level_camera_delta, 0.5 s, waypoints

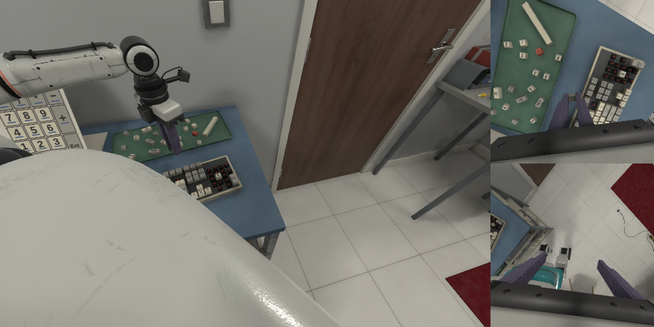R 312 72 -26, 0 100 0, 75 0 -66, 128. L -214 408 422, 0 100 1, 77 1 -64, 17. Base. Head 41 49. Camera 1337, 0 75 66, 100 0 0

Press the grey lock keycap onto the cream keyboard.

R500500500 L596513461499551499492 B500500500
